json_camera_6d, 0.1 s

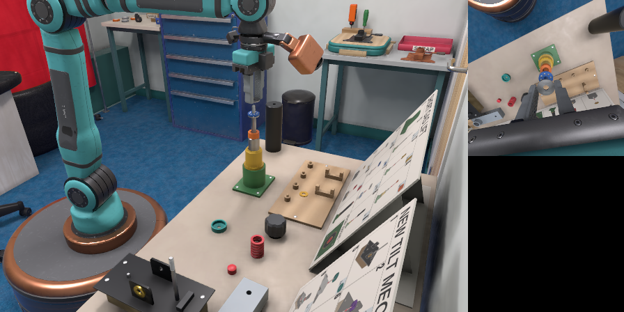R 50 -151 941, 3 87 50, 63 -40 67, 29. Camera 606, -3 -87 -50
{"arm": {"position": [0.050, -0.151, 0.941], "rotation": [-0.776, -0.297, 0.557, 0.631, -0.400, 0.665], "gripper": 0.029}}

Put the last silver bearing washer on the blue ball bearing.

{"arm": {"position": [0.050, -0.147, 0.944], "rotation": [-0.775, -0.297, 0.558, 0.631, -0.399, 0.665], "gripper": 0.019}}
